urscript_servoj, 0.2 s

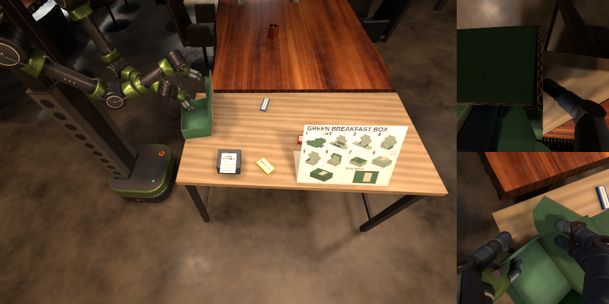R joints -26 30 81 42 -106 45, 599 151 1030, 38 46 -80, 90 -36 23, 56, tips 0 -37 146, 12 36 147, -12 36 146. L joints -25 5 83 -46 -88 -52, 554 121 832, 45 1 -90, -4 100 -1, 9, tips 0 20 145, 12 -7 147, -12 -5 147. Torso joints 707. Base. Camera 938 -889 1817, -11 56 -82, 99 8 -7
servoj([-0.4575, 0.5159, 1.4134, 0.7393, -1.8415, 0.7928]) # right
rq_move(142) # right
set_thumb([0.000, -0.037, 0.146]) # right
set_index([0.012, 0.036, 0.147]) # right
set_middle([-0.012, 0.036, 0.146]) # right
servoj([-0.4321, 0.0906, 1.4563, -0.8082, -1.5357, -0.9037]) # left
rq_move(237) # left
set_thumb([0.000, 0.020, 0.145]) # left
set_index([0.012, -0.007, 0.147]) # left
set_middle([-0.012, -0.005, 0.147]) # left
set_torso([0.707])
set_base([0.000, 0.000, 0.0000])

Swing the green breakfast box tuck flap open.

servoj([-0.3793, 0.4776, 1.5110, 0.7454, -1.8966, 0.5786]) # right
set_thumb([0.000, -0.037, 0.145]) # right
servoj([-0.4370, 0.0915, 1.4508, -0.8132, -1.5382, -0.8863]) # left
rq_move(255) # left
set_thumb([0.000, 0.017, 0.144]) # left
set_index([0.012, -0.006, 0.147]) # left
set_middle([-0.012, -0.002, 0.146]) # left
set_base([0.000, 0.000, 0.0001])
